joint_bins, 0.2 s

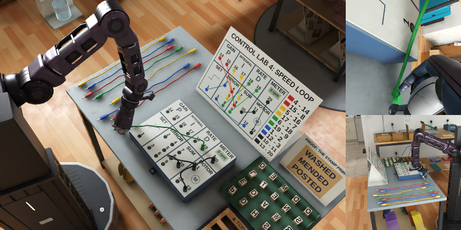R joints -13 123 -90 122 -15 35 -64, -5 -378 24, 26 36 -90, -91 41 -9, 12, tips 12 22 104, 13 57 105, 5 36 62, -8 34 55, -18 32 50. Torso joints 582. Base. Camera -690 -292 1170, 49 -21 -85, -39 -92 1

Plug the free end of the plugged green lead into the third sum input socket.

128 125 128 127 128 126 129 39 128 128 128 128 128 128 128 128 128 128 128 128 128 128 128 128 128 128 128
